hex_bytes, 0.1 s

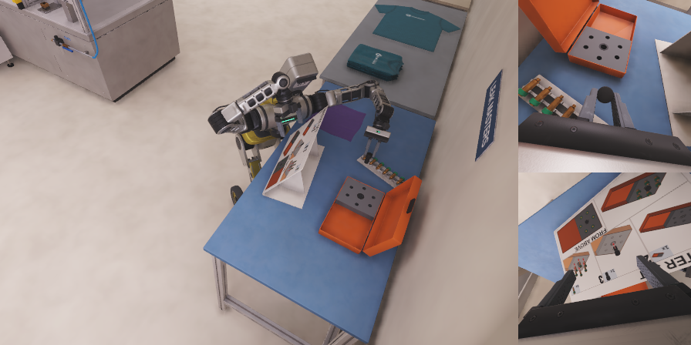R 193 945 1013, 31 90 -29, 68 0 73, 110. L 591 1107 1026, -28 67 -68, -92 2 40, 26. Base. Camera 1218, 4 78 62, 100 -6 0

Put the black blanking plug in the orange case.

80080080080080080000086D80687D9207E4710FFF800800800
